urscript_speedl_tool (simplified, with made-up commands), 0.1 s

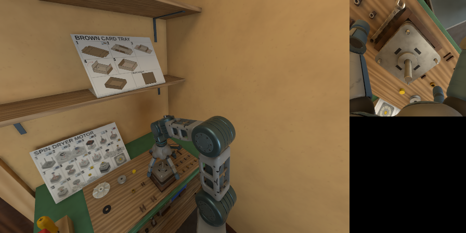R -69 597 482, 0 100 0, -74 0 -68, 160, tips 0 -94 157, 123 0 139, 0 94 157, -123 0 139. Base. Camera 731, 0 50 87, 100 0 0

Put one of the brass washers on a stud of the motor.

speedl(in_tool([0.002, -0.011, -0.131, 0.00, -0.06, 0.00]), a=5)
rq_move(25)
set_thumb([0.000, 0.033, 0.000])
set_index([0.000, 0.000, 0.000])
set_middle([0.000, -0.034, 0.001])
set_ring([0.000, 0.000, 0.000])
set_base([0.000, 0.000, 0.00])
